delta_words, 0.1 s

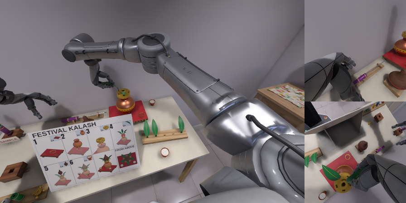R -237 381 571, 56 71 42, -59 70 -41, 0, tips 17 43 134, 25 58 135, 7 57 135, -11 53 132. L -589 476 458, 39 92 -5, 6 -8 -99, 99, tips 9 7 134, 25 -109 135, 6 -109 135, -12 -110 131. Base. Head -26 42. Camera 1399, 0 67 74, 100 0 0

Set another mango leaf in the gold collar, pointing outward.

R left 4 down 14 near 1 ccw 1t501513496i498493498m499496498r500501500 L away 1 tipaway 0 open 1t499500500 B500500500 E501500
